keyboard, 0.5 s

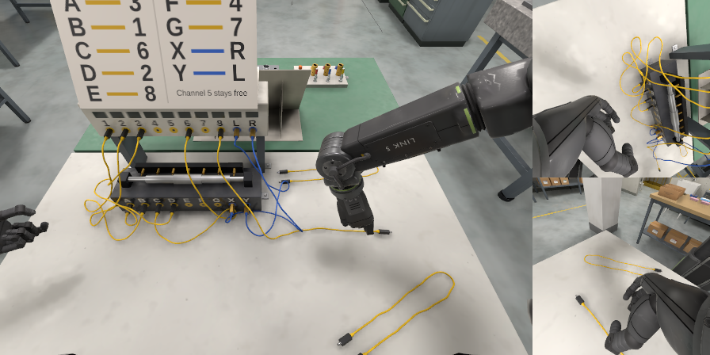R 220 515 287, 31 86 40, 26 32 -91, 23, tips 13 15 90, 13 64 91, 5 37 63, -8 34 56, -18 33 50. L -439 438 232, 92 16 36, 17 -98 0, 23, tips 14 -15 91, 14 -64 92, 6 -37 62, -8 -34 55, -18 -33 50. Base. Head 0 53. Camera 676, 0 80 60, 100 0 0

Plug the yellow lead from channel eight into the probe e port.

R> d1 L> d1 r1 B 37 -74 0.1
